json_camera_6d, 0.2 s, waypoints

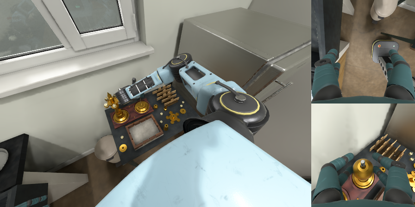R -115 -91 728, 20 -26 95, 97 20 -14, 40, tips 18 -28 131, 19 28 131, -19 31 131, -19 -31 131. L -483 426 379, 0 58 82, 73 -56 39, 112, tips 19 66 131, 19 -66 131, -19 -66 131, -19 66 131. Base. Head -43 55. Camera 765, 0 -57 -82
{"right": {"position": [-0.115, -0.091, 0.728], "rotation": [0.155, -0.945, -0.289, 0.968, 0.203, -0.144], "gripper": 0.040, "thumb": [0.018, -0.028, 0.131], "index": [0.019, 0.028, 0.131], "middle": [-0.019, 0.031, 0.131], "ring": [-0.019, -0.031, 0.131]}, "left": {"position": [-0.483, 0.426, 0.379], "rotation": [-0.680, -0.599, 0.422, 0.733, -0.557, 0.391], "gripper": 0.112, "thumb": [0.019, 0.066, 0.131], "index": [0.019, -0.066, 0.131], "middle": [-0.019, -0.066, 0.131], "ring": [-0.019, 0.066, 0.131]}, "base": [0.000, 0.000, 0.000], "head": [-0.748, 0.957]}

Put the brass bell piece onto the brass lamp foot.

{"right": {"position": [-0.115, -0.062, 0.769], "rotation": [0.155, -0.945, -0.288, 0.969, 0.202, -0.141], "gripper": 0.041, "thumb": [0.019, -0.029, 0.131], "index": [0.019, 0.029, 0.131], "middle": [-0.019, -0.008, 0.116], "ring": [-0.019, 0.008, 0.115]}, "left": {"position": [-0.483, 0.426, 0.379], "rotation": [-0.680, -0.600, 0.421, 0.733, -0.557, 0.392], "gripper": 0.112, "thumb": [0.019, 0.066, 0.131], "index": [0.019, -0.066, 0.131], "middle": [-0.019, -0.066, 0.131], "ring": [-0.019, 0.066, 0.131]}, "base": [0.000, 0.000, 0.000], "head": [-0.748, 0.957]}
